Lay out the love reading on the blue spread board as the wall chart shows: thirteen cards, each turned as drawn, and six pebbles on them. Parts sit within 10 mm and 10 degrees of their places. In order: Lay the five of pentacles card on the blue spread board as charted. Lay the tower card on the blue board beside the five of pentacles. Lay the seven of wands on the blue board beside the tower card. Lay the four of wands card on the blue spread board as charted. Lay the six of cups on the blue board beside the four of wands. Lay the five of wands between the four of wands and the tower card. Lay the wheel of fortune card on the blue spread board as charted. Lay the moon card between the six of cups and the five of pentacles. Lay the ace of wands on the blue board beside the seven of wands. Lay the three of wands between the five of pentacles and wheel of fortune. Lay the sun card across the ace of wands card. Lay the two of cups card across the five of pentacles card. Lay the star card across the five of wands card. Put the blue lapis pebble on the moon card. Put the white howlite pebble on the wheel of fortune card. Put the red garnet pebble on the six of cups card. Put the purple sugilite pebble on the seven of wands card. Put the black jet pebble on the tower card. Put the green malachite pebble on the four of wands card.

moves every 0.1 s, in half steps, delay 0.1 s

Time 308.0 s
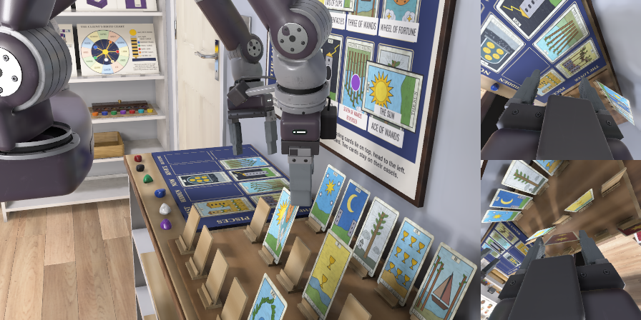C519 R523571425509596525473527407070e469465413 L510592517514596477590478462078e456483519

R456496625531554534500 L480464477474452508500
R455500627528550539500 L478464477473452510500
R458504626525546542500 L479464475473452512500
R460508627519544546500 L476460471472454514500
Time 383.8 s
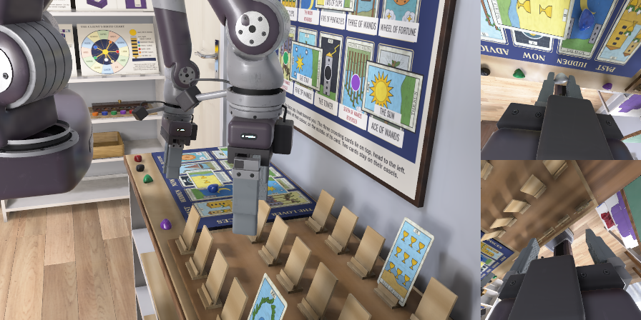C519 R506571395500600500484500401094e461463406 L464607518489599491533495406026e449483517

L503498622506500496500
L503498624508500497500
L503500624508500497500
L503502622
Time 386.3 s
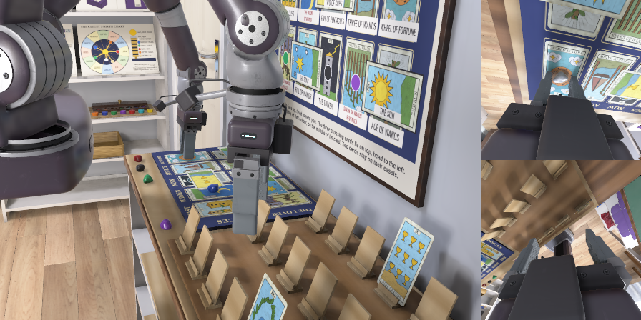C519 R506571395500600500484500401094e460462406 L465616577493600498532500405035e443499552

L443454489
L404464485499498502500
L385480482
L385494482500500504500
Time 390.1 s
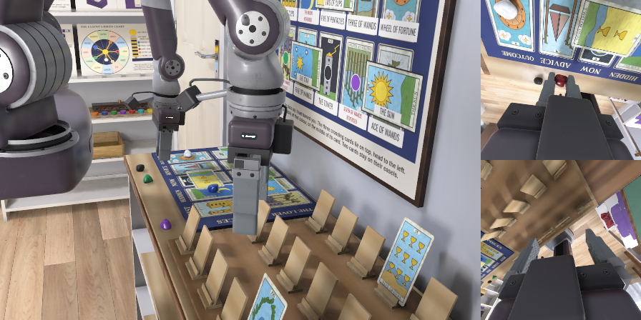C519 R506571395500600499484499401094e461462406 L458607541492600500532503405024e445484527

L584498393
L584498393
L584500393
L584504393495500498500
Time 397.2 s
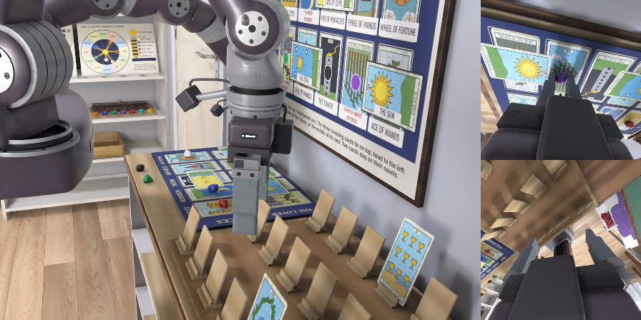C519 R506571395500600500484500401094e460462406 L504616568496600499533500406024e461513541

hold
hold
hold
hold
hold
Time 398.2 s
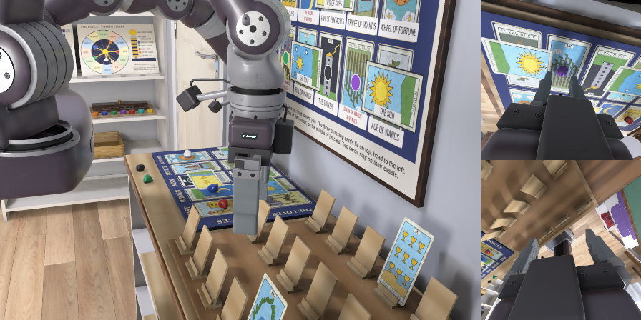C519 R506571395500600500484499401094e460462406 L500610567495600499533500406042e457504541

L369480473498500508500
L364492471498500510500
L364498471498500510500
L364498471497500512500
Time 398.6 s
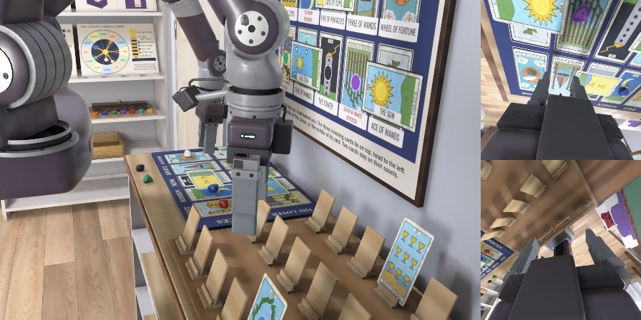C519 R506571395500600500484500401094e460462406 L476607563492600498533501405042e448493540

L364500471495502511500
L370502471496500509500
L396506477498500505500
L429510483497500503500
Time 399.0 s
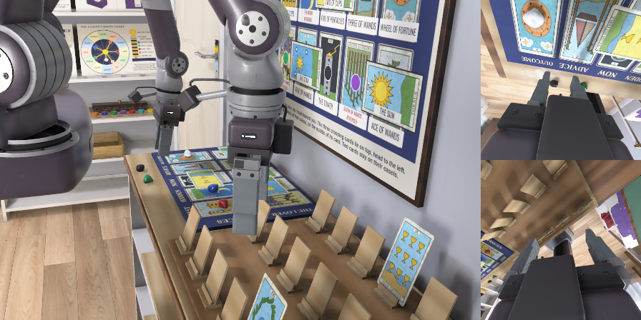C519 R506571395500600500484500401094e461462406 L448607557486599496532501405042e437485541

L463508490
L486502496
hold
hold
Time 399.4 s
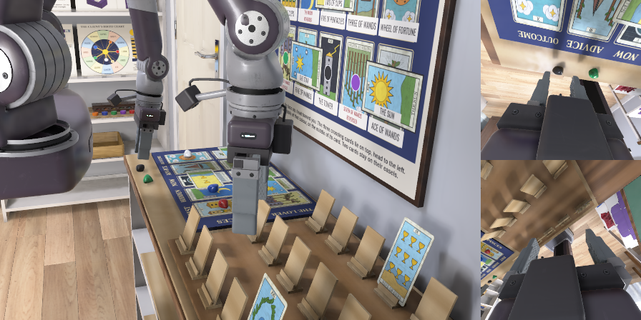C519 R506571395500600500484500401094e461463406 L439609554485599494532500405042e434485543

hold
L492506503499500502500
L486514507501500503500
L487522505
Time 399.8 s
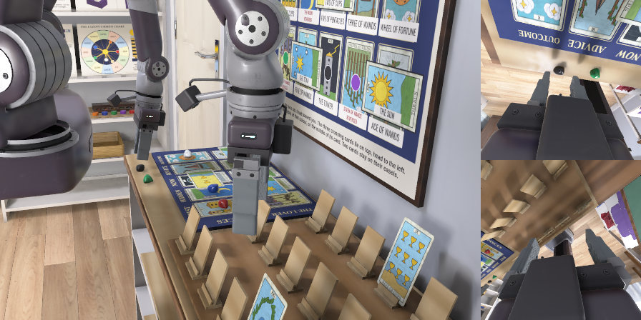C519 R506571395500600500484500401094e461463406 L437610555484598494532500405042e434487544

L491526500
L493530497500500500500
L495532498
L496522498
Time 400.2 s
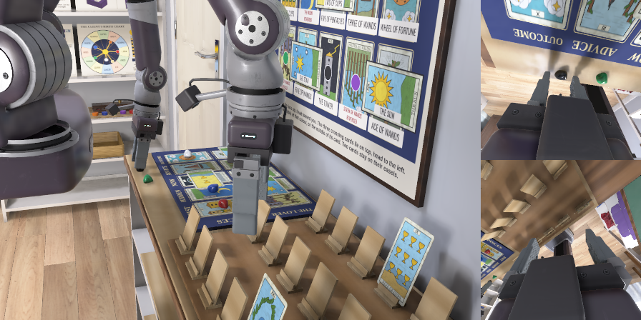C519 R506571395500600500484500401094e461462406 L436616555483598494532500405042e435491546

L496508498500500500475
hold
hold
hold
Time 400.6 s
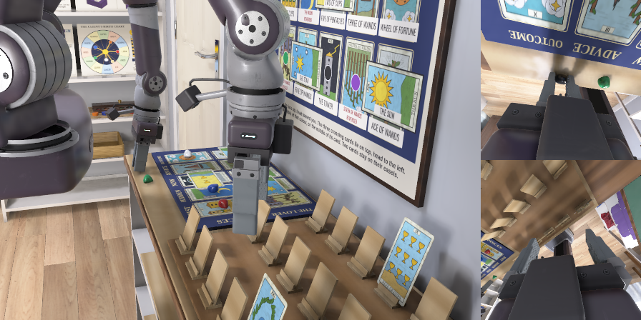C519 R506571395500600500484500401094e461462406 L436618555483598494532500405023e435494546

L496500500499500502500
hold
L496500498500500500490
hold
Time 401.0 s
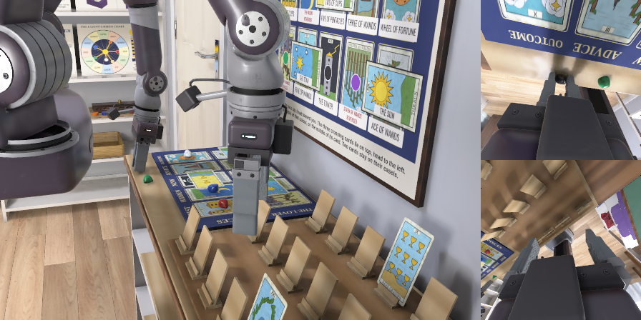C519 R506571395500600500484500401094e461463406 L436618555483598494532500405023e435494547

hold
L498482499
L505462498
L539448496503500499500
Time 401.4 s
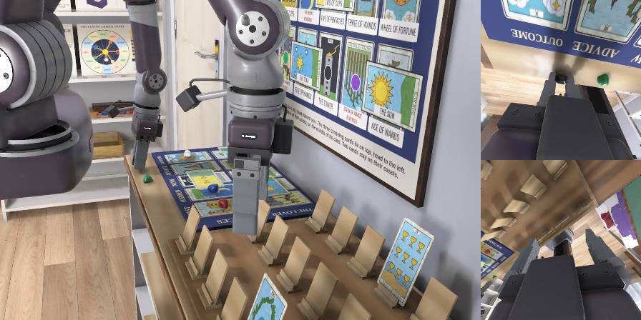C519 R506571395500600499484499401094e461463406 L436614555483598494532500405022e435490545

L576448493505500498500
L603466490503500497500
L621484490502500495500
L626494489502500492500
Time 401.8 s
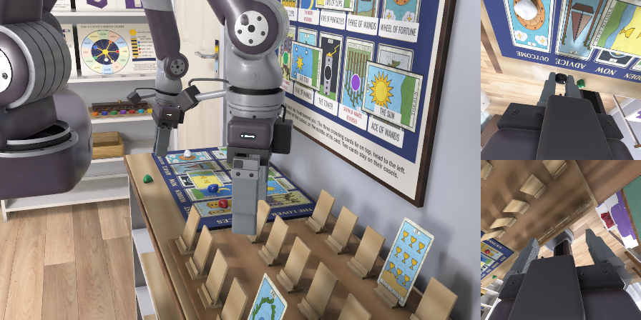C519 R506571395500600500484500401094e461462406 L454607554484599498532503405022e440486538

L624498489502500492500
L627498488500500491500
L625498487501500489500
L629500487501500489500
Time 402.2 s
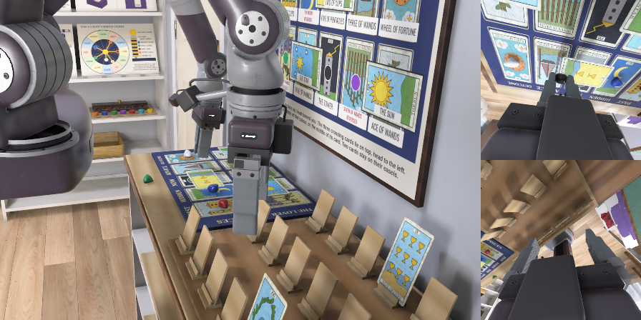C519 R506571395500600499484499401094e460462406 L481606551489599499532503405022e451491533

L625506487498500490500
L611520489
L590534491498500495500
L553538494
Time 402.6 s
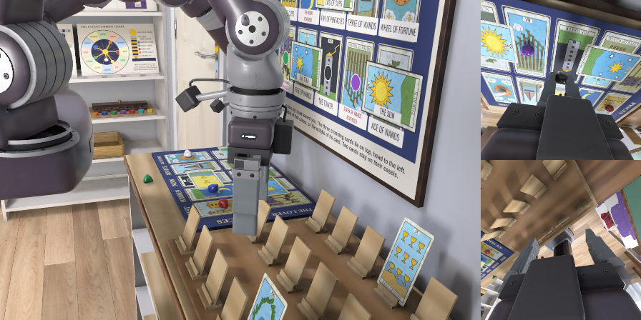C519 R506571395500600500484500401094e460462406 L508611548492600498533500405022e464507530

L519532498
L503520499
L500508500501500498510
hold
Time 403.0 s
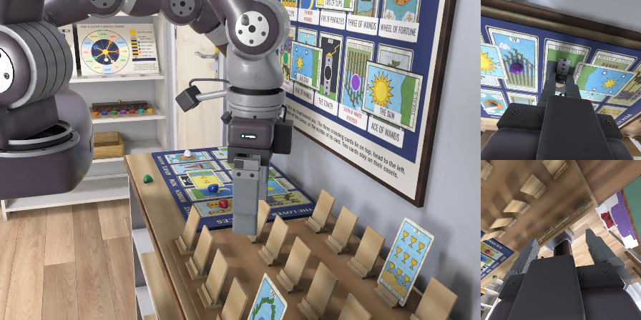C519 R506571395500600500484500401094e460462406 L511616548494600498532500405022e466512530

L497500501
L497500501
hold
hold
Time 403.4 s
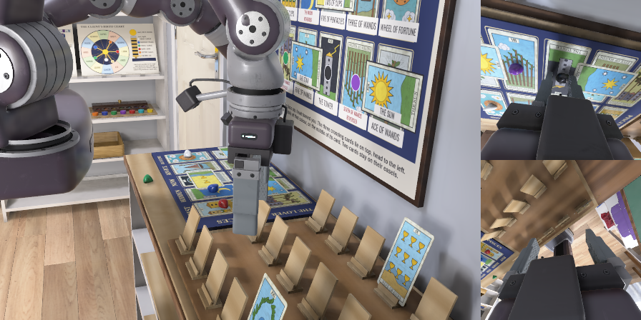C519 R506571395500600500484500401094e460462406 L511616548494600498532500405032e466513530

hold
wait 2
L490474498
L474452495499500502510
L431452488498500504500
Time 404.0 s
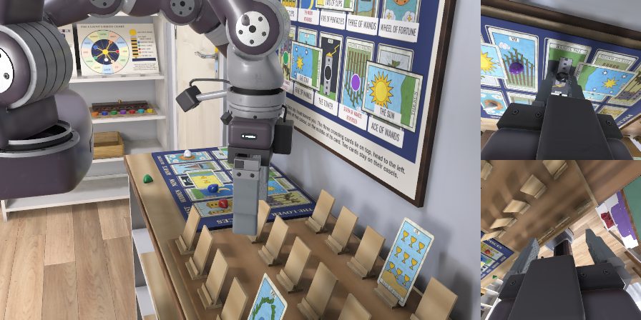C519 R506571395500600500484500401094e460462406 L511614548494600498532500405032e465511530

L390468481499500506500
L368480477498500508500
L366492476497500512500
L366498476496500514500
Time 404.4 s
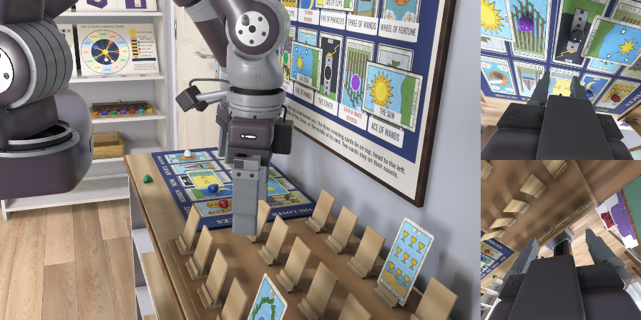C519 R506571395500600500484500401094e460462406 L491607544491600498533501405042e456494529

L361498476496500514500
L364498475497500512500
L370500476495500511500
L396506481
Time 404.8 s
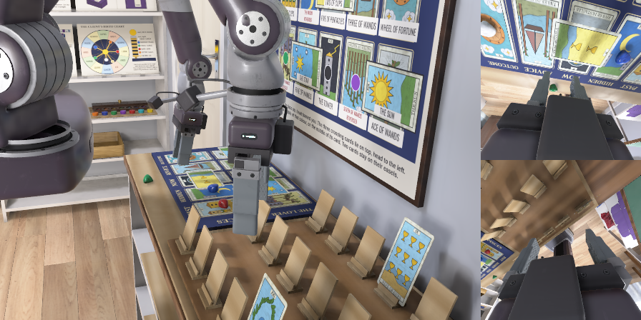C519 R506571395500600500484500401094e461462406 L462607539483599495533501405042e447486529

L427510486498500505500
L462506491
hold
hold
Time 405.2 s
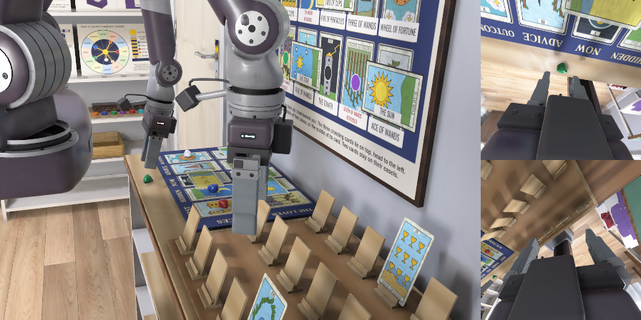C519 R506571395500600500484500401094e461463406 L446608536480598493533500405042e442485531

hold
hold
L495518498
L492536494
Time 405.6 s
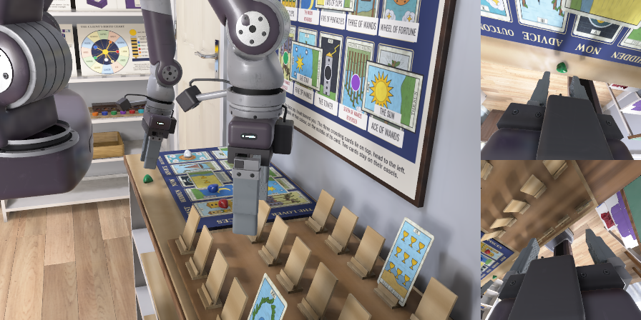C519 R506571395500600500484500401094e461463406 L446608536479598493533500405042e442485531

L492542494
L491540496
L492526498
L496510500499502497474
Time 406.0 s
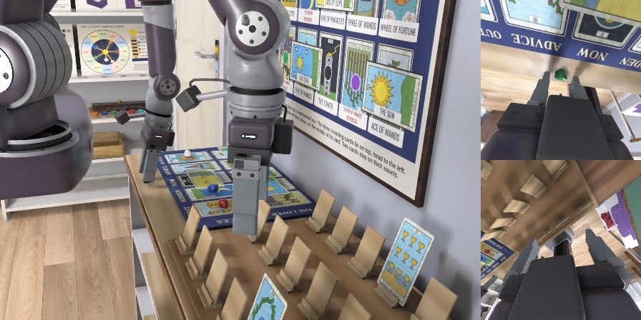C519 R506571395500600500484500401094e461462406 L445617535479598493533500405042e446492532

L498500499
L498498499500500500500
hold
hold
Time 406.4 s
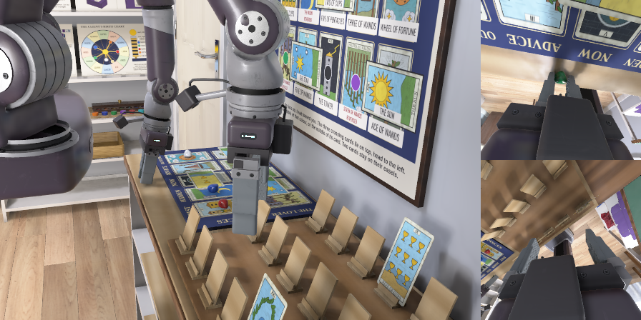C519 R506571395500600500484500401094e460462406 L444618535480598493532499405025e446493533

hold
hold
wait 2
L501478498
L511456496502498501500
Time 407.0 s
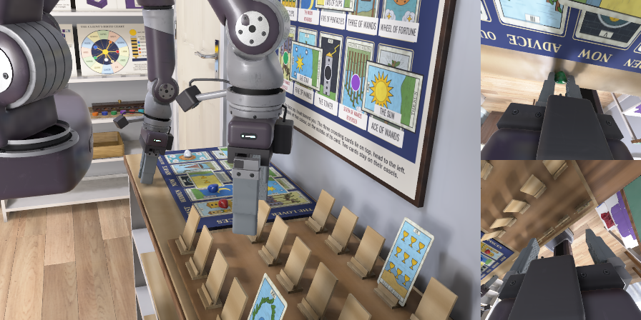C519 R506571395500600500484500401094e461462406 L444618535479598493532500405025e446493533

L545446483504500500500
L584450470505500498500
L611468463507500494500
L624486460506500492500
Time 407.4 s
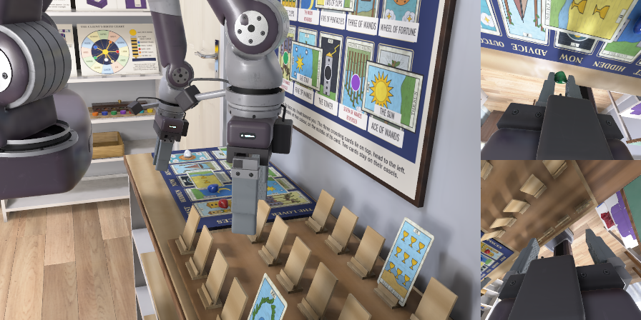C519 R506571395500600500484500401094e461462406 L461607530481598498532504405025e449485522

L629496458502500490500
L630498456501500487500
L628500455501500487500
L628500455500500487500
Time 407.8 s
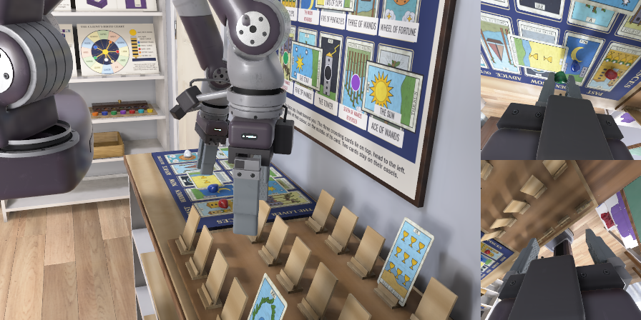C519 R506571395500600499484499401094e461462406 L485607522487599500532505405025e456489515

L628500455499500488500
L627504457499500488500
L620518458498500490500
L602532465498500490500
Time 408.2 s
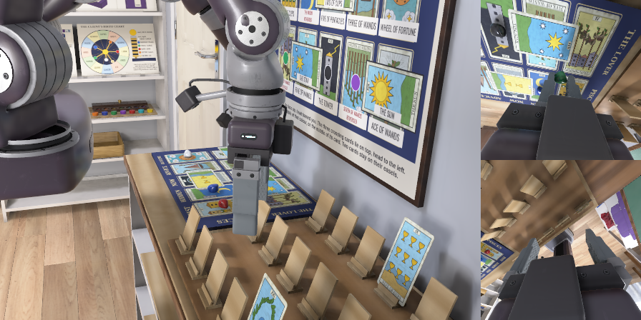C519 R506571395500600500484500401094e460462406 L513607512493600500532502405025e465500508

L563538478
L524536491
L503524497
L497512501499500497510
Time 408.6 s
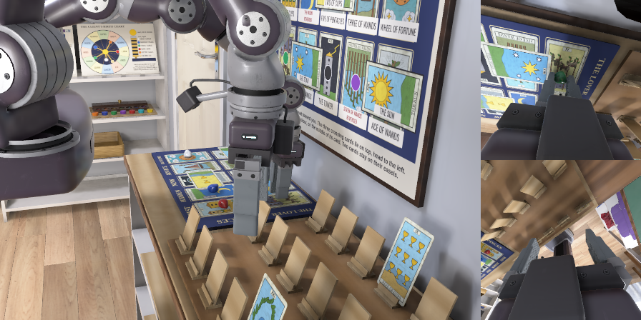C519 R506571395500600500484500401094e460462406 L525615508496600499532501405025e471514506

L497502501498500499509
L497500501499500502500
hold
hold
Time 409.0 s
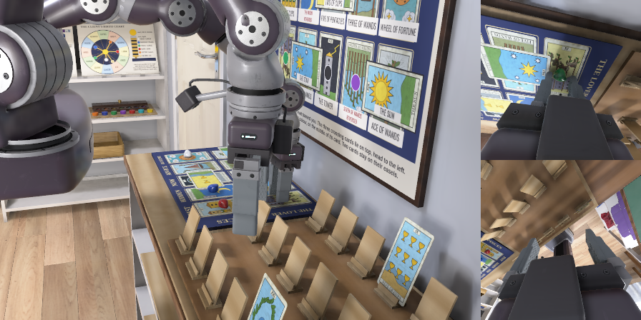C519 R506571395500600500484500401094e460462406 L525616508496600499532500405034e472515506

hold
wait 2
L497470501
L492440503
L472416518500496500500
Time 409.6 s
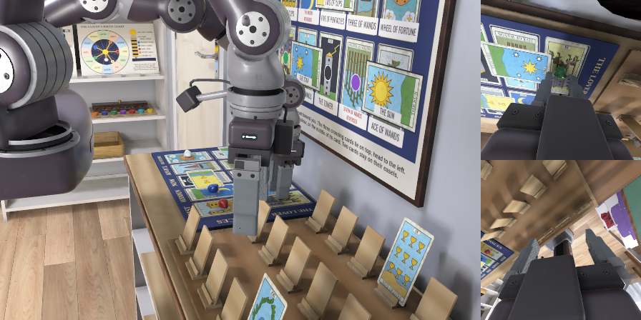C519 R506571395500600500484500401094e460462406 L524610508497600499532500405034e471510506

L448408538500490500540
L424420555500486500540
L408438566500484500540
L399452572500482500520
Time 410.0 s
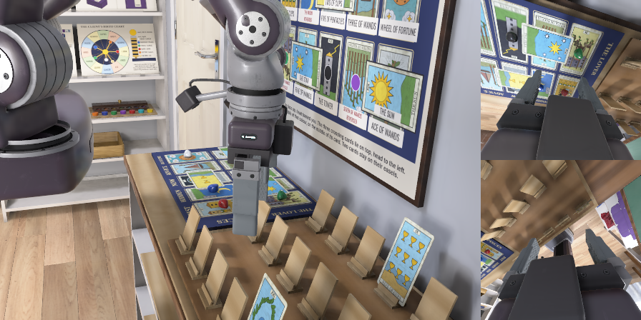C519 R506571395500600500484500401094e460462406 L510594519498600499541499409089e460489512

L396460573502480501500
L396464573501478503500
L396464573501478503500
L395464575502478501500
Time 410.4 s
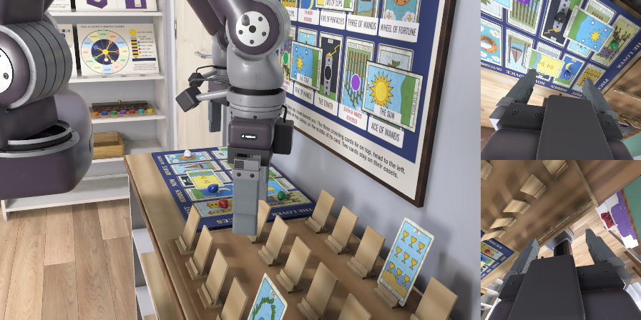C519 R506571395500600500484500401094e461462406 L491586533499600499553499415094e449479518

L396464573502478501500
L396464573502478501500
L398464574502480501500
L398464574501482503500
